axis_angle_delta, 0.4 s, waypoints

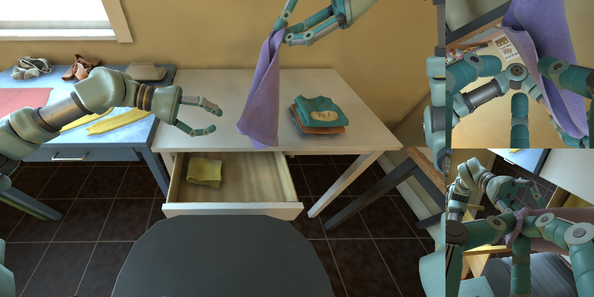R 509 -117 1180, 15 83 -53, -9 -52 -85, 2, tips 0 -12 144, 6 5 143, -6 5 143. L 468 24 1000, 1 -94 -35, 100 4 -7, 38, tips 0 27 147, 24 -13 147, -23 -13 147. Base. Head 0 49. Camera 104 0 1295, 66 0 -75, 0 -100 0

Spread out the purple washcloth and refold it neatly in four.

right position: 0.1 0.0 0.0; rotation: 0.00 -0.11 -0.99 0.8; gripper: 0.0; thumb: 0.0 0.9 -0.4; index: -0.7 -0.6 -0.6; middle: 0.8 -0.6 -0.6
left position: 0.2 -3.0 -0.9; rotation: -0.22 0.18 -0.96 1.3; gripper: 3.8; thumb: 0.0 0.0 0.0; index: -0.1 0.1 0.0; middle: 0.1 0.1 0.0
base: 0.0 0.0 0.0
head: -0.2 0.0
